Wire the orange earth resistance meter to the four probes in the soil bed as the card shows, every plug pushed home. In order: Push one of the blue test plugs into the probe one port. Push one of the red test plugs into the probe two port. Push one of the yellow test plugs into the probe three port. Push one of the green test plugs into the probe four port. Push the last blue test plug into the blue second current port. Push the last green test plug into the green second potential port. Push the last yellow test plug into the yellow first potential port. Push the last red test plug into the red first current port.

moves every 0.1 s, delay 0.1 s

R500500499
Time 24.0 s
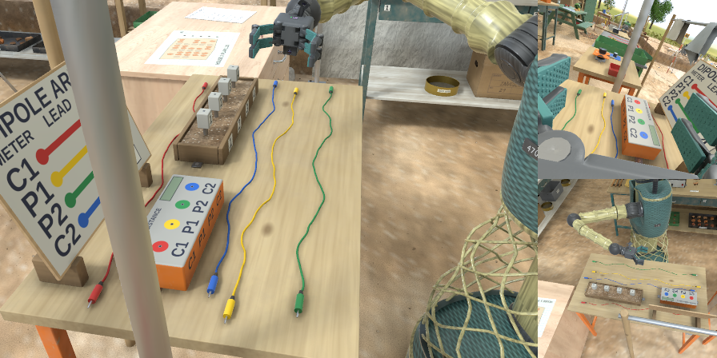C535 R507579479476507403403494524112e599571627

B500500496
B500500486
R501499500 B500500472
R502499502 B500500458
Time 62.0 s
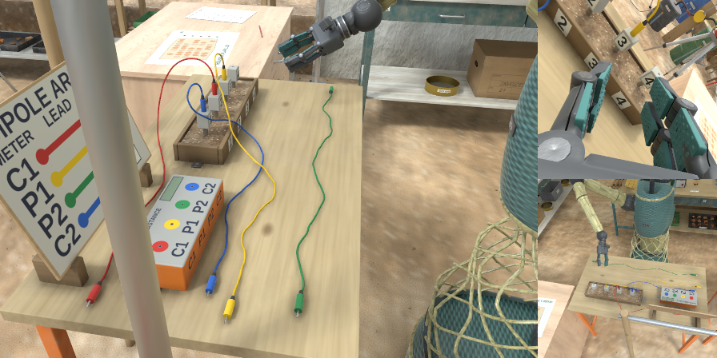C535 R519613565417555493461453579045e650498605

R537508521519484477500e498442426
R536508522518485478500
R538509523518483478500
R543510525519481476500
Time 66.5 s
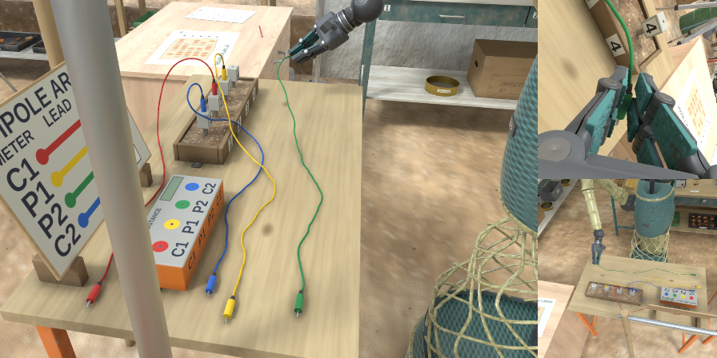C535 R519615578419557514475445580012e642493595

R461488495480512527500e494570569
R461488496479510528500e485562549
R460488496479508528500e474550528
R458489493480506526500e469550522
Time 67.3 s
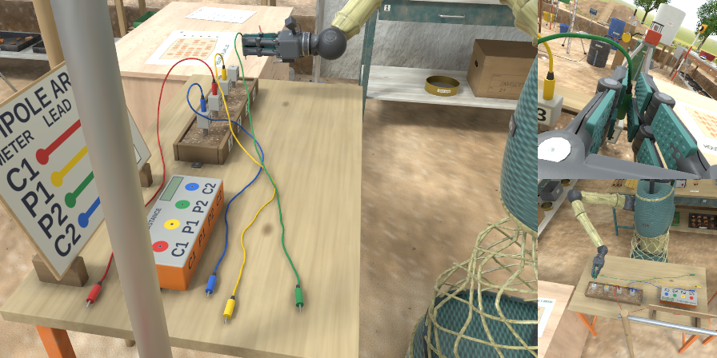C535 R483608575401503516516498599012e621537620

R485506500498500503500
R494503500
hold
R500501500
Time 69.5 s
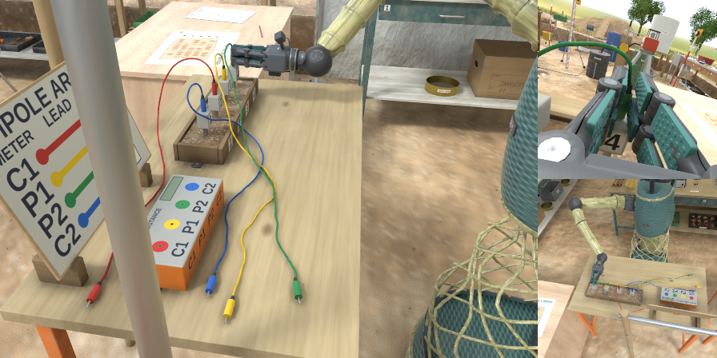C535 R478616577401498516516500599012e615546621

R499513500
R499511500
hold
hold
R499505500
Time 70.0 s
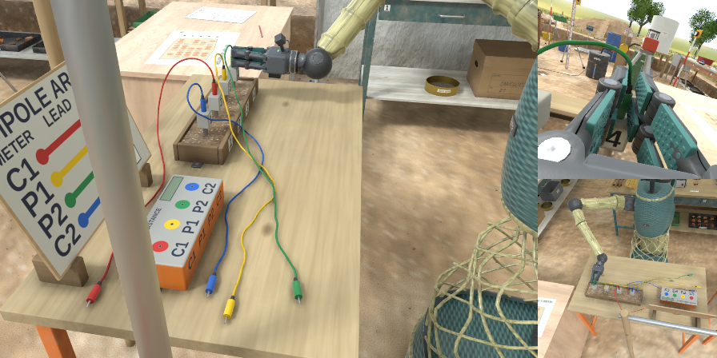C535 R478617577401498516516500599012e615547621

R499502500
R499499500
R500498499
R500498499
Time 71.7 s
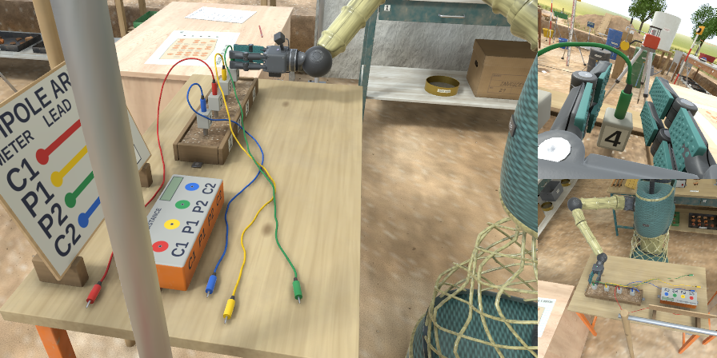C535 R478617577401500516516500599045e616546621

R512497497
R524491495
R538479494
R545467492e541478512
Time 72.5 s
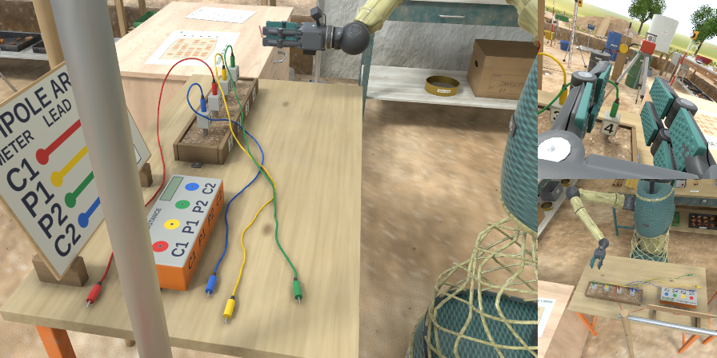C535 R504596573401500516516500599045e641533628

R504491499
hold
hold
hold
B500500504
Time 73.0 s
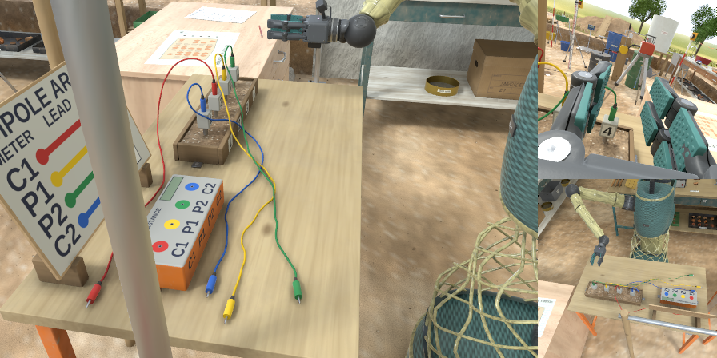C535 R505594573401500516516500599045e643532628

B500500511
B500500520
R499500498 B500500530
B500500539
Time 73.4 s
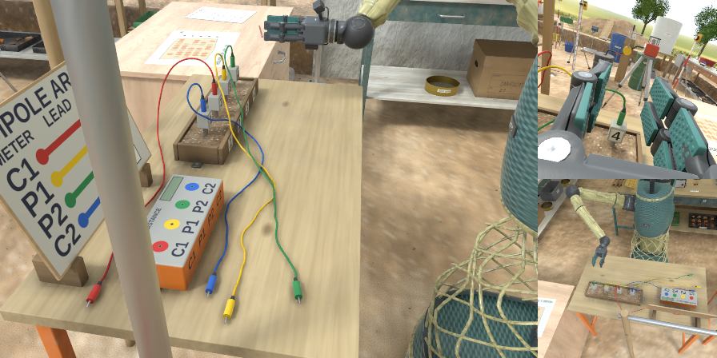C535 R501594565401500512512500599045e633532625

R499500498 B500500546
B500500553
B500500560
R500500498 B500500567
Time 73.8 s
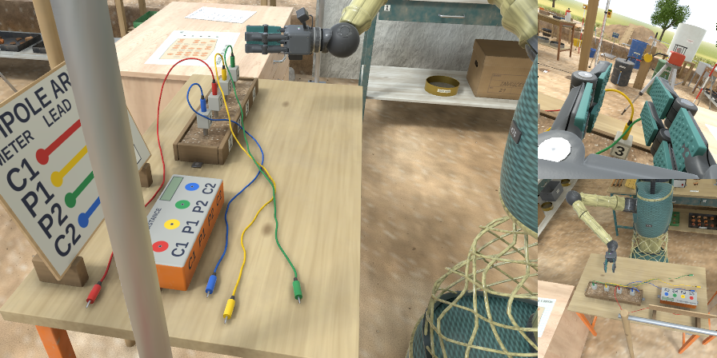C535 R487594536400500497497500600045e607532615

B500500571
R500499498 B500500575
B500500577
B500500579
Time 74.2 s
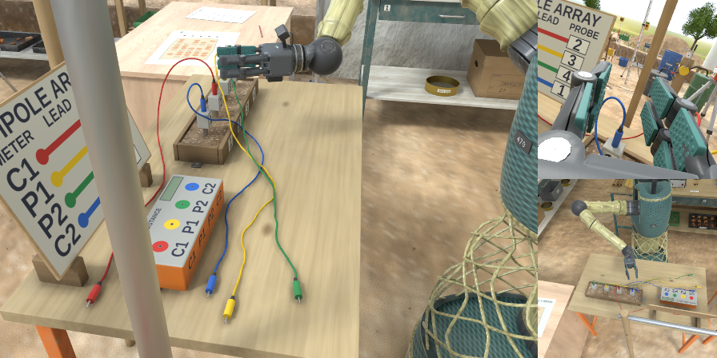C535 R475594491403500475475500597045e573532594

B500500581
B500500580
B500500578
B500500575
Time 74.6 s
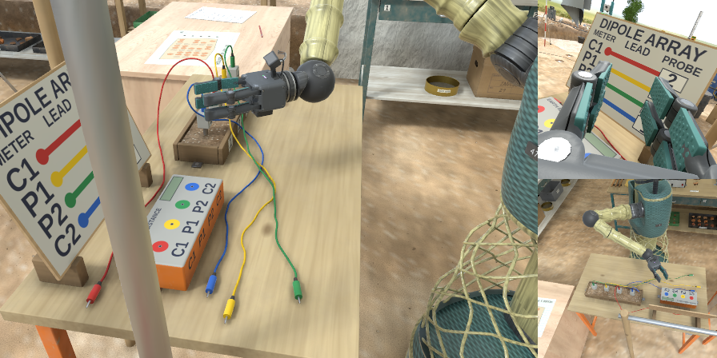C535 R473594439412500452452500588045e544532563

B500500572
B500500568
B500500563
B500500556
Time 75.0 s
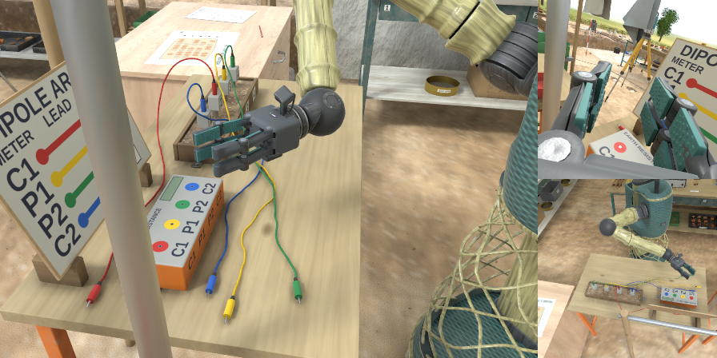C535 R483594395425500434434500575045e525532532

R500500501 B500500548
B500500540
B500500532
R500499501 B500500523
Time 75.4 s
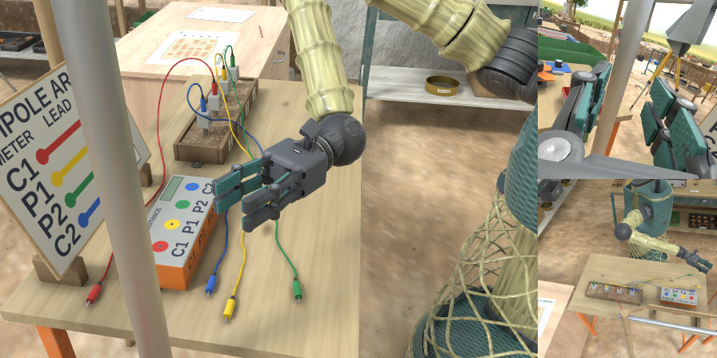C535 R493594368434500424424500566045e517532512

B500500514
R500499502
hold
hold
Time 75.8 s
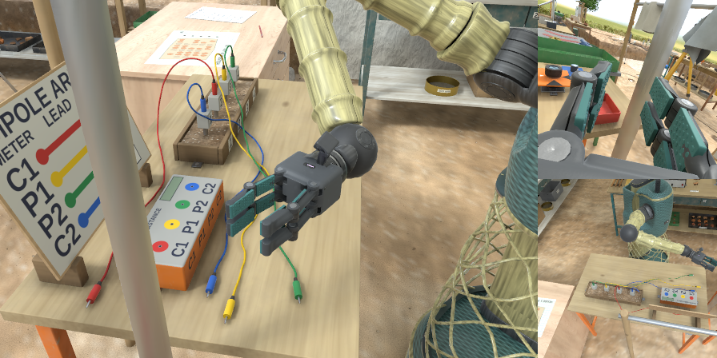C535 R497594362437500422422500563045e516532508

hold
R500500500501500500500
R500502503504499502500
R499505505510497505500
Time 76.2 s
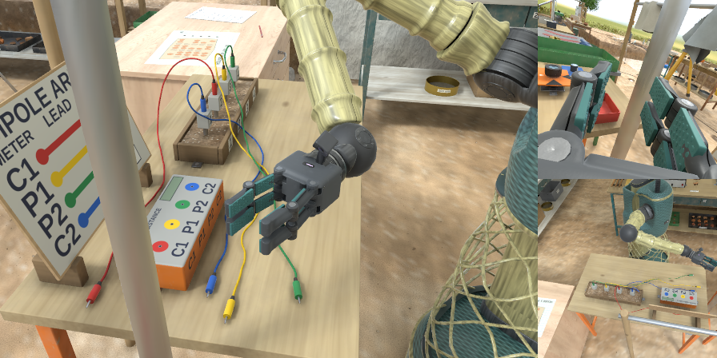C535 R496594362437501422422499563045e517532509

R497509508518493510500
R496511510525489514500e521466509
R497511511529486517500e527457504
R498510510532484519500
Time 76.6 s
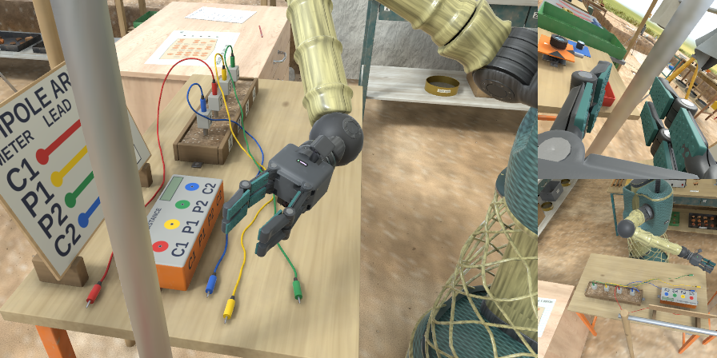C535 R495599366447514417418468547045e524519513

R497511510532481520500
R497510509529479520500
R497510510528477521500
R497510509527477522500
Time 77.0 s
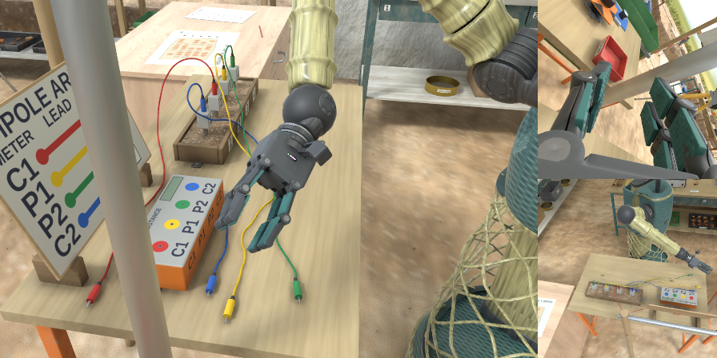C535 R494604370464539415428431499045e535505511

R497510509525476522500
R498509509524474522500
R496510510523473523500
R496510510523473523500
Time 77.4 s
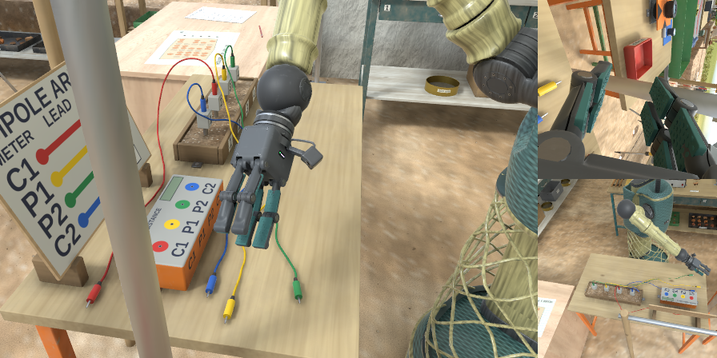C535 R492608375479559422465421449045e536503512

R498510509522474523500e495506501
R498509508522473523500e495505498
R497510509522473522500e497502492
R496509509523473521500e499498488
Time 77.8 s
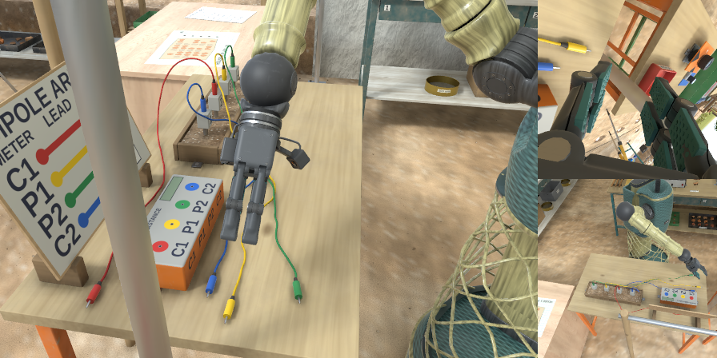C535 R491612379484576438519440422045e535505511

R497510509524473521500e500495483
R497509509525473519500
R497510509526473517500
R496511509526473515500
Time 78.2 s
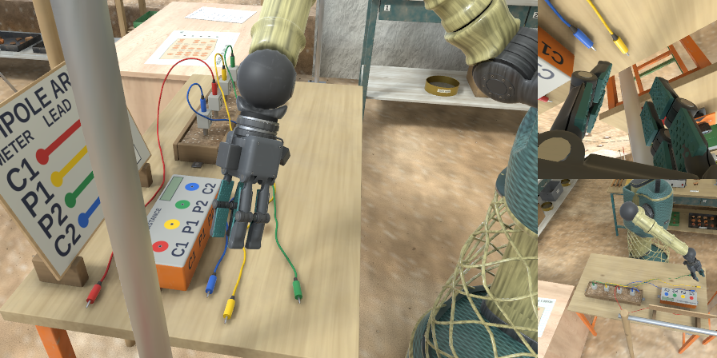C535 R489617384480590461565483426045e535503502

R496512509527472513500
R496512510528471511500e501497466
R496513509527474508500e499500467
R495514508524477506500
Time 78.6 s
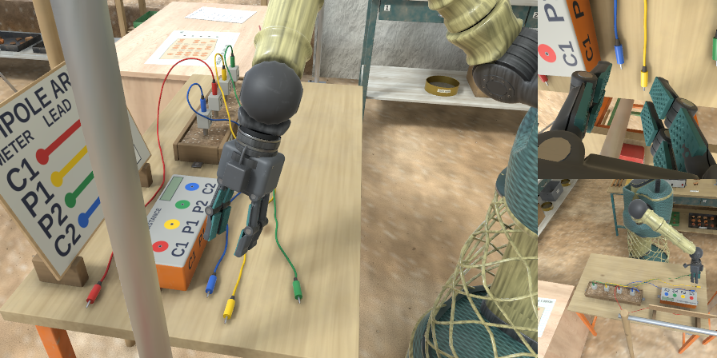C535 R486622388473596489590521462045e535502489

R496515504517484503500
R497512502509491501500
R499507501504496500500
hold
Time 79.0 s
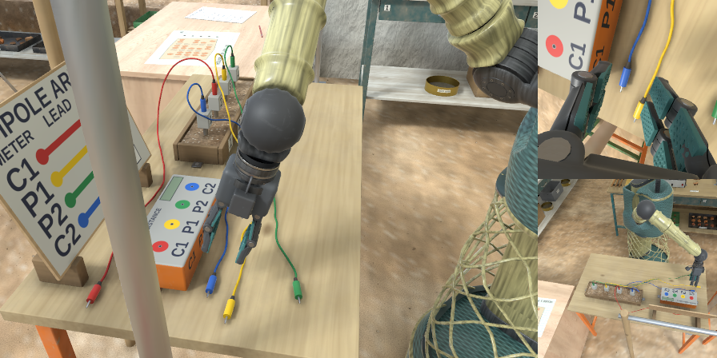C535 R484628390470595504594531488045e534503481

hold
hold
R498508501500500501475
R494517502
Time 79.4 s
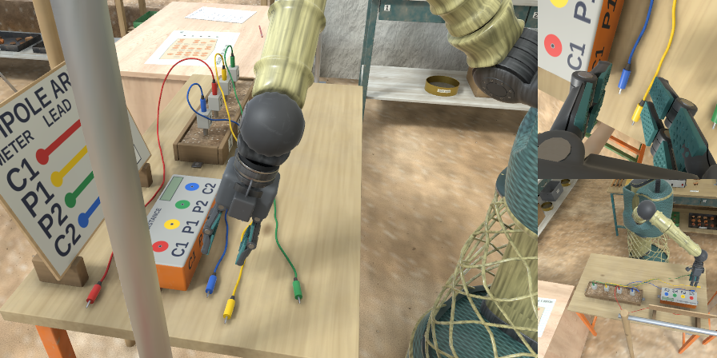C535 R484628390469595504594531488045e534503479

R491528502500501500500e489514492
R490533502e486517491
R491530502e489515490
R493521501e493510492
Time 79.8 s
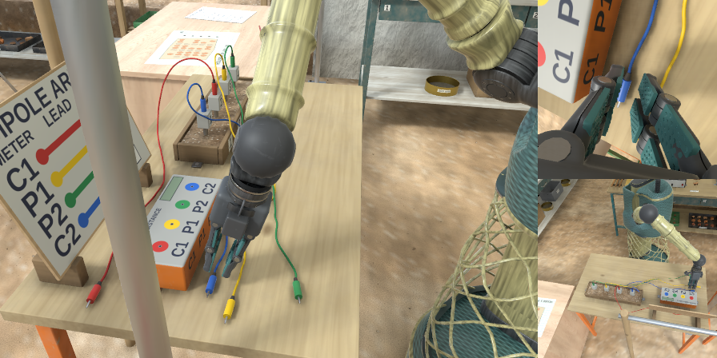C535 R480641391469595504594531488020e529510475

R497513500e496507495
R499508500
hold
hold
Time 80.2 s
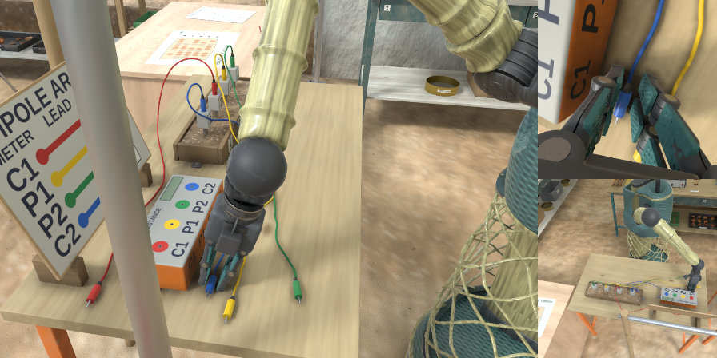C535 R479646391469595504594531488020e528512474

R499502501500500500480
hold
hold
hold
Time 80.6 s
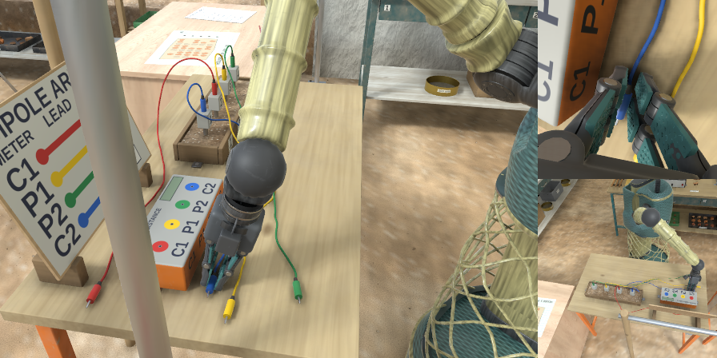C535 R479646391469595504594531488012e528512474

R502496500
R505489501
R508476505502498502500
R512462511507495505500e520474507
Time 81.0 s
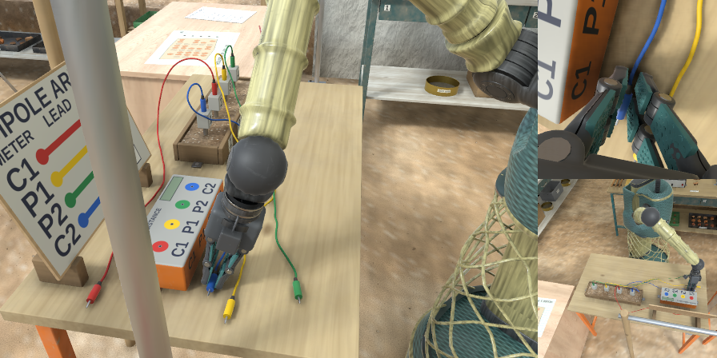C535 R480643392469595504594531488012e531508475

R511459517515491508500e527469496
R506466524524486512500e533468477
R500475528531483515500e536472462
R496481530534483515500e535478453
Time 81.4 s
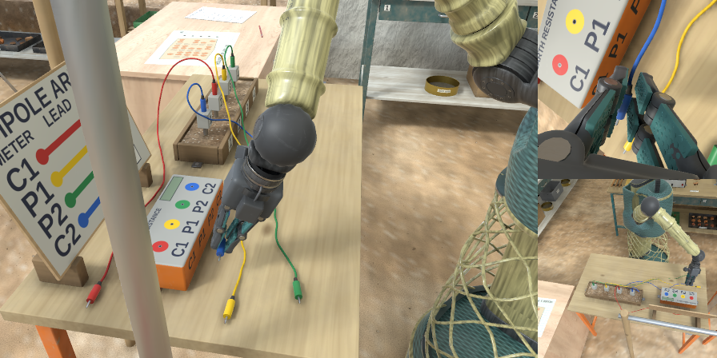C535 R483629399456588518590543509012e540498473

R494486532534482515500e532485450
R492489533534481515500e530490450
R492491533533480516500e527496452
R492492532531479516500e524500454
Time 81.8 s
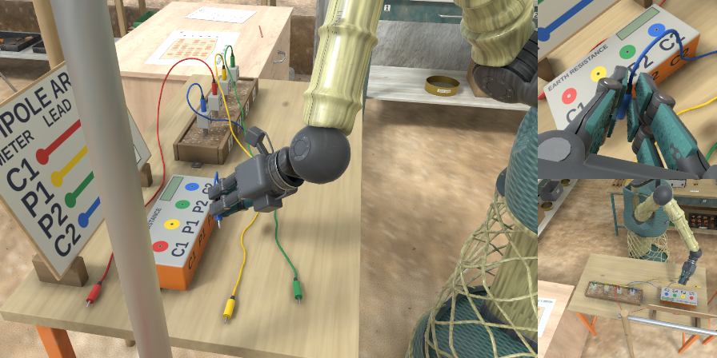C535 R480622413431560539570545555012e554490454

R491493531530478516500e519506456
R490494532531478516500e511513457
R487497531529479515500e502521460
R483501529526483514500e491529464
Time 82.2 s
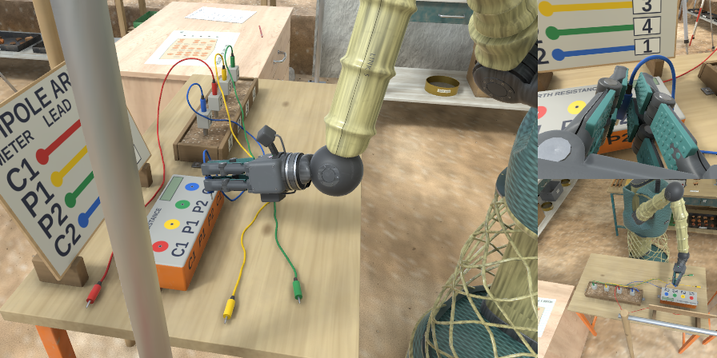C535 R475618429406519529533520592012e562495432

R481505523520488512500
R483508514511493507500
R488507506
R495503503501500501500
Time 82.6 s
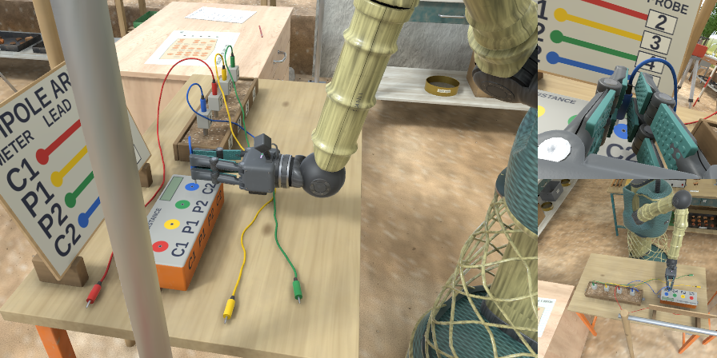C535 R467621437401501516516501599012e557505424

R500501501501500500500
R501500500
hold
hold
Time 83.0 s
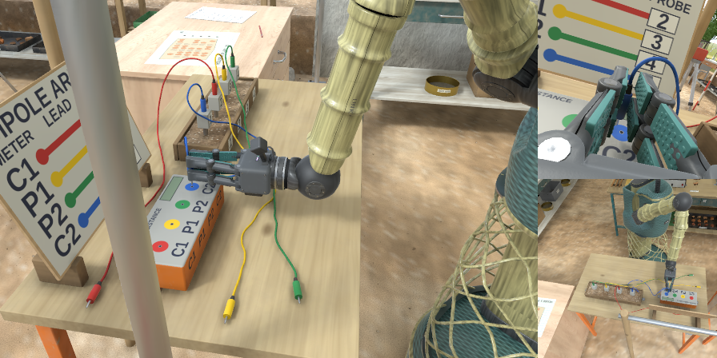C535 R467621438401500516516500599012e556505423

hold
hold
hold
hold
R499502505
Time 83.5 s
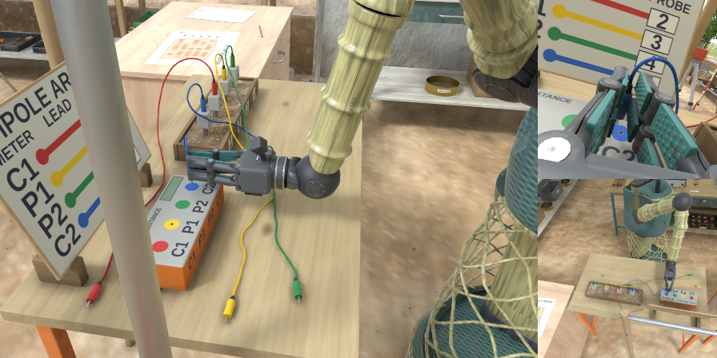C535 R467621438401500516516500599012e556505423

R498505509
R499507507
R500507502
R501508500
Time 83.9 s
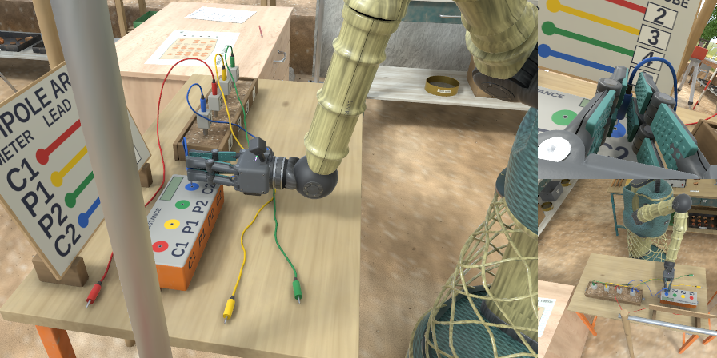C535 R466624441401500516516500599012e554507424

R501508500
R500505500
hold
R501501500
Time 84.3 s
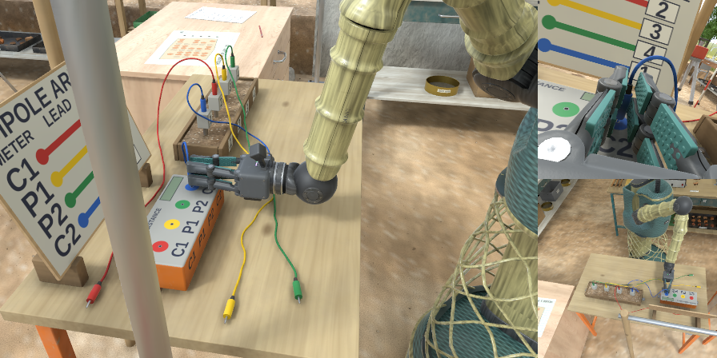C535 R466626440401500516516500599012e552509422

hold
hold
R500504500e496503502
R500507500e494506501
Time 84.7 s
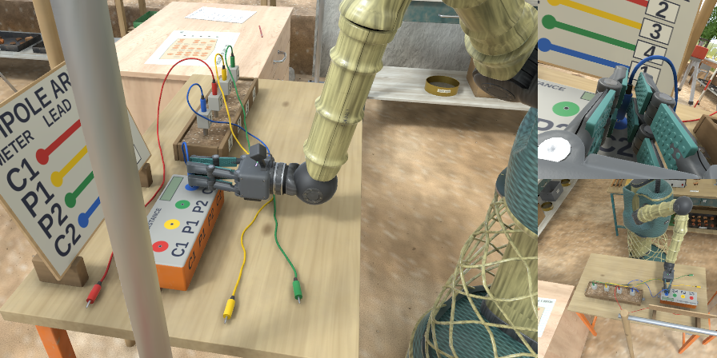C535 R466627440401500516516500599012e552510423

R500509500e494507499
R500510500
R500509500
R500509500
